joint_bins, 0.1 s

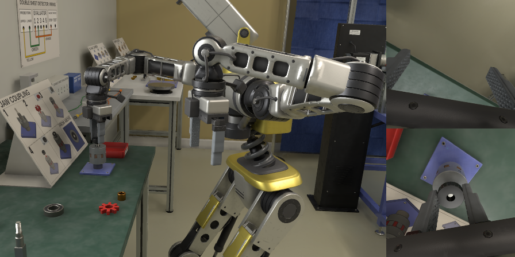R joints 97 50 -99 104 -86 86 -149, 441 -217 905, 0 0 -100, -39 92 0, 34. L joints 7 107 15 124 117 -98 37, 294 348 1043, 0 0 -100, 0 100 0, 110. Torso joints 355. Base. Camera 622 1091 1322, -36 -89 -28, -93 36 5

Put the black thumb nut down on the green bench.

131 127 130 128 131 132 132 0 128 128 128 128 128 128 128 255 128 128 128 128
